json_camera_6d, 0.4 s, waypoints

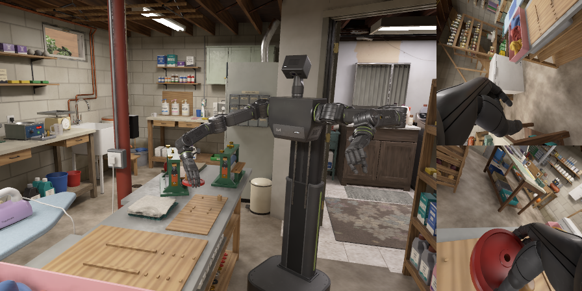R -120 178 1473, -1 98 21, 44 19 -88, 81, tips 12 -22 98, 18 95 101, 3 94 103, -10 90 102, -23 87 86. L 469 82 1006, 18 94 -28, 89 -3 45, 17, tips 12 -19 105, 13 -60 105, 5 -37 62, -8 -34 55, -18 -33 50. Base. Camera 667, 2 -98 -20
{"right": {"position": [-0.120, 0.178, 1.473], "rotation": [0.896, -0.080, 0.437, 0.444, 0.193, -0.875], "gripper": 0.081, "thumb": [0.012, -0.022, 0.098], "index": [0.018, 0.095, 0.101], "middle": [0.003, 0.094, 0.103], "ring": [-0.010, 0.090, 0.102], "little": [-0.023, 0.087, 0.086]}, "left": {"position": [0.469, 0.082, 1.006], "rotation": [-0.416, 0.329, 0.848, 0.892, -0.033, 0.450], "gripper": 0.017, "thumb": [0.012, -0.019, 0.105], "index": [0.013, -0.060, 0.105], "middle": [0.005, -0.037, 0.062], "ring": [-0.008, -0.034, 0.055], "little": [-0.018, -0.033, 0.050]}, "base": [0.000, 0.000, 0.000]}

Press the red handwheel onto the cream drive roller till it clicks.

{"right": {"position": [-0.123, 0.171, 1.469], "rotation": [0.896, -0.079, 0.437, 0.443, 0.193, -0.875], "gripper": 0.081, "thumb": [0.010, -0.005, 0.103], "index": [0.018, 0.081, 0.105], "middle": [0.004, 0.088, 0.103], "ring": [-0.010, 0.085, 0.104], "little": [-0.023, 0.088, 0.086]}, "left": {"position": [0.469, 0.081, 1.006], "rotation": [-0.411, 0.331, 0.849, 0.895, -0.032, 0.445], "gripper": 0.017, "thumb": [0.012, -0.019, 0.105], "index": [0.013, -0.059, 0.105], "middle": [0.005, -0.037, 0.061], "ring": [-0.008, -0.034, 0.055], "little": [-0.018, -0.033, 0.049]}, "base": [0.000, 0.000, 0.000]}
